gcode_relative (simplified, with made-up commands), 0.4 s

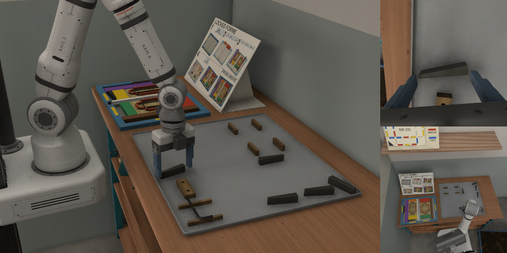R 349 -158 33, 0 0 -100, 99 15 0, 88. Base. Camera -35 -1199 692, 35 83 -43, 92 -39 -1

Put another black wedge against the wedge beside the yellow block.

G91 G1 X-0.1 Y0.1 Z0.6 A0.0 B0.0 C0.0 S74.3
